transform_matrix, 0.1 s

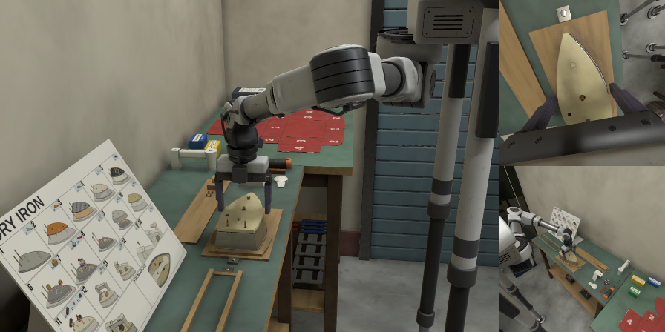R 591 74 868, 0 1 -100, -100 1 0, 100. Base. Camera 361 1179 1399, 18 -92 -36, -98 -18 -3
matrix: -0.006 -1.000 0.001 0.591 -1.000 0.006 0.008 0.074 -0.008 -0.001 -1.000 0.868; gripper: 0.100
base: 0.000 0.000 0.000

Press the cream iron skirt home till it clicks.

matrix: -0.006 -1.000 0.001 0.591 -1.000 0.006 0.008 0.074 -0.008 -0.001 -1.000 0.878; gripper: 0.106
